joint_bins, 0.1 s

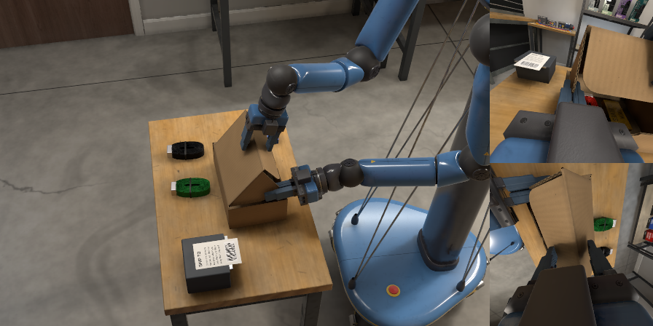R joints -33 27 90 -8 -103 -64, 555 63 190, 27 2 -96, 96 9 27, 62. L joints -15 -15 94 -99 -21 104, 537 172 114, 99 10 -13, 10 -100 2, 6. Torso joints 737. Base. Camera 687 1155 1351, -6 -66 -75, -99 11 -1

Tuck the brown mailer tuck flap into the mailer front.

128 128 128 128 128 128 167 128 128 128 128 128 128 0 128 128 128 128
